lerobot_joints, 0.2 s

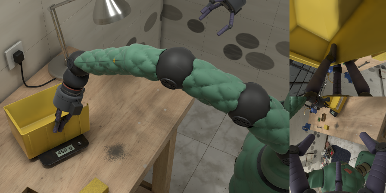R joints 19 -15 18 120 51 52 91, 434 -174 325, 44 73 -53, 65 -66 -37, 102. L joints 3 48 10 62 -52 56 149, 715 321 107, 19 38 -91, -79 -49 -37, 8. Torso joints 265. Camera 81 955 1073, 33 -65 -69, -88 -48 3
{"right_j1.pos": 19.4, "right_j2.pos": -14.5, "right_j3.pos": 17.9, "right_j4.pos": 119.7, "right_j5.pos": 51.4, "right_j6.pos": 52.1, "right_j7.pos": 90.8, "right_grip.pos": 100, "left_j1.pos": 2.9, "left_j2.pos": 48.3, "left_j3.pos": 9.9, "left_j4.pos": 62.2, "left_j5.pos": -52.4, "left_j6.pos": 56.0, "left_j7.pos": 148.9, "left_grip.pos": 7, "t1.pos": 265.2}

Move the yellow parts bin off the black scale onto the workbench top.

{"right_j1.pos": 19.4, "right_j2.pos": -14.6, "right_j3.pos": 17.9, "right_j4.pos": 119.7, "right_j5.pos": 51.4, "right_j6.pos": 52.1, "right_j7.pos": 90.8, "right_grip.pos": 100, "left_j1.pos": 2.5, "left_j2.pos": 48.1, "left_j3.pos": 9.5, "left_j4.pos": 61.8, "left_j5.pos": -52.1, "left_j6.pos": 57.5, "left_j7.pos": 148.2, "left_grip.pos": 0, "t1.pos": 265.2}
